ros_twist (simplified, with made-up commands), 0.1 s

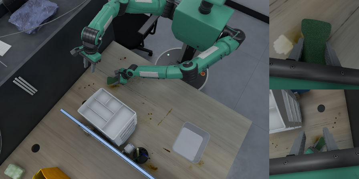R 797 -322 406, 37 -3 -93, -7 -100 0, 40. L 659 -310 21, 39 -55 -74, -82 -58 0, 45. Camera 1065 190 1311, -31 -24 -92, -57 82 -2

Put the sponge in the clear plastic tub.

right_twist: {linear: {x: -0.003, y: -0.007, z: -0.001}, angular: {x: 0.00, y: 0.00, z: 0.00}}
right_gripper: {position: 0.040}
left_twist: {linear: {x: 0.102, y: -0.026, z: 0.000}, angular: {x: 0.00, y: 0.00, z: 0.00}}
left_gripper: {position: 0.043}
